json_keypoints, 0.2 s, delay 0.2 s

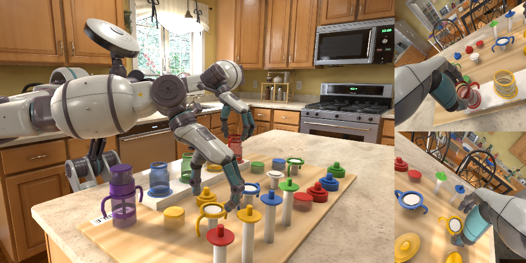R 867 -221 103, -1 0 -100, 100 2 -1, 79, tips 21 8 153, 34 107 155, 9 108 154. L 658 179 146, 0 -1 -100, -99 -15 0, 54, tips 21 -19 153, 34 -93 155, 9 -94 154. Base. Camera 1218 -667 373, -65 73 -21, 74 67 0
{"right": {"points": [867.2, -221.3, 222.9, 817.0, -222.1, 103.2, 916.0, -219.9, 102.6], "thumb": [21.2, 8.0, 153.0], "index": [33.5, 107.1, 154.9], "middle": [9.1, 107.7, 154.5]}, "left": {"points": [657.6, 181.1, 266.4, 621.8, 173.9, 146.3, 694.5, 185.1, 146.5], "thumb": [21.3, -19.3, 153.4], "index": [34.2, -93.2, 155.0], "middle": [9.0, -93.6, 154.5]}, "base": [0.0, 0.0, 0.000]}

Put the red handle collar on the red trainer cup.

{"right": {"points": [867.4, -221.4, 222.9, 817.2, -222.2, 103.2, 916.1, -219.9, 102.7], "index": [33.5, 106.5, 154.9], "middle": [9.1, 107.1, 154.5]}, "left": {"points": [657.1, 181.9, 257.3, 628.6, 174.5, 137.3, 686.7, 184.0, 137.4], "thumb": [22.4, -37.1, 151.2], "index": [33.3, -84.1, 153.8], "middle": [8.7, -85.1, 152.6]}, "base": [0.0, -0.1, 0.000]}
